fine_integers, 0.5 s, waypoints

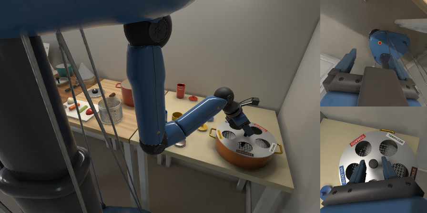R 264 -625 119, 9 -63 -77, -99 -14 -1, 44. L 231 248 63, 0 0 -100, 0 -100 0, 94. Base. Camera -378 -266 627, 85 4 -53, 5 -100 1
26410,-62533,11860,19592,-17133,7130,4400,23106,24774,6255,-31393,20,38,9400,0,0,0

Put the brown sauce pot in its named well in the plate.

27375,-56608,16316,19541,-17061,7152,8200,23113,24770,6264,-31393,20,36,9400,-17,6,3
